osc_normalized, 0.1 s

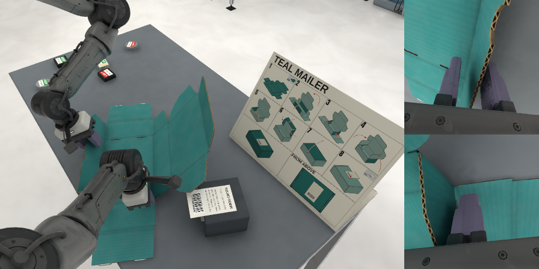R 428 -141 49, 17 9 -98, 3 -100 -9, 0. L 258 72 51, 38 2 -93, -93 -3 -38, 28. Base. Camera 535 -574 751, 6 68 -73, 100 -9 0

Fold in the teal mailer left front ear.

[0.000, 0.000, 0.000, 0.000, 0.000, 0.000, 0.99, -0.007, 0.000, 0.017, 0.000, 0.000, 0.000, 0.41, 0.000, 0.000, 0.000]
